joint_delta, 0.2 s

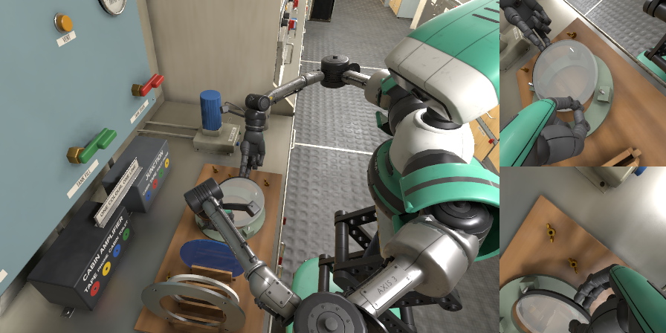R joints 86 51 -87 104 -78 66 -45, 474 -56 76, -5 90 -43, 2 -42 -91, 22, tips 15 28 124, 24 65 125, 6 66 125, -10 40 66, -21 39 60. L joints 84 53 -82 98 97 -74 -45, 477 182 51, -2 28 -96, -4 96 28, 0, tips 33 -78 94, 29 -110 121, 6 -40 64, -10 -36 60, -22 -37 56. Torso joints 256. Base. Camera 325 604 722, 14 -72 -68, -97 -23 4

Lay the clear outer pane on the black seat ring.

R500500500500500500500499t500500500i500500500m500500500r500500500l500500500 L495502498497498510497500t500500501i500500500m500500500r500499499l500500499 B500500500
